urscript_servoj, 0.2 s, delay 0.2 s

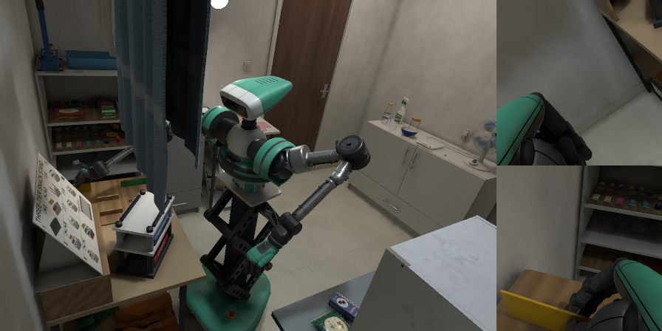R joints 69 48 -90 53 31 -65 145, 612 -561 63, 50 -19 -84, -24 -97 8, 0, tips 15 40 124, 24 54 125, 6 54 125, -10 40 63, -21 39 58. L joints 38 131 -70 136 100 -11 -4, 292 421 175, 1 1 -100, -99 17 -1, 0, tips 21 -44 80, 18 -47 124, 6 -44 74, -10 -40 66, -22 -38 60. Torso joints 315. Base. Camera 891 955 1014, -60 -64 -47, -77 63 13
servoj([1.2077, 0.8362, -1.5737, 0.9207, 0.5426, -1.1276, 2.5291]) # right
rq_move(255) # right
set_thumb([0.015, 0.040, 0.124]) # right
set_index([0.024, 0.054, 0.125]) # right
set_middle([0.006, 0.054, 0.125]) # right
set_ring([-0.010, 0.040, 0.063]) # right
set_little([-0.021, 0.039, 0.058]) # right
servoj([0.6676, 2.2842, -1.2290, 2.3677, 1.7427, -0.1941, -0.0694]) # left
rq_move(255) # left
set_thumb([0.021, -0.044, 0.080]) # left
set_index([0.018, -0.047, 0.124]) # left
set_middle([0.006, -0.044, 0.074]) # left
set_ring([-0.010, -0.040, 0.066]) # left
set_little([-0.022, -0.038, 0.060]) # left
set_torso([0.315])
set_base([0.000, 0.000, 0.0000])

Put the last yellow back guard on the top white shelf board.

servoj([1.2852, 0.9051, -1.5931, 1.0319, 0.5742, -1.1962, 2.4969]) # right
set_thumb([0.016, 0.049, 0.121]) # right
set_index([0.023, 0.050, 0.124]) # right
set_middle([0.006, 0.050, 0.123]) # right
set_ring([-0.010, 0.040, 0.059]) # right
set_little([-0.020, 0.039, 0.055]) # right
servoj([0.6611, 2.2825, -1.2248, 2.3668, 1.7365, -0.1916, -0.0614]) # left
set_thumb([0.021, -0.045, 0.081]) # left
set_index([0.018, -0.048, 0.125]) # left
set_middle([0.006, -0.044, 0.075]) # left
set_ring([-0.010, -0.040, 0.067]) # left
set_base([0.000, 0.000, -0.0001])
